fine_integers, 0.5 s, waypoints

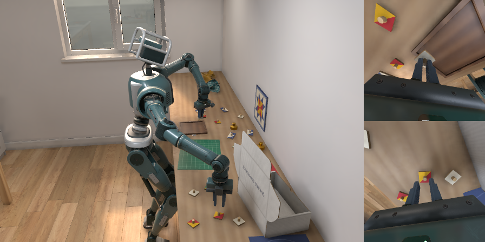R 332 -726 71, -1 0 -100, 97 -24 0, 25. L 355 207 67, -11 18 -98, -86 -52 0, 10. Base. Camera 126 -1837 1026, 4 90 -44, 100 -6 -3
33159,-72568,7067,-24760,-19313,88,2471,35451,20661,6662,-26376,14868,2838,1045,0,0,0

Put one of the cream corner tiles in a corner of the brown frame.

33232,-72512,7019,-24754,-19316,98,2471,35251,20673,5862,-26429,14795,2855,0,-23,-26,0
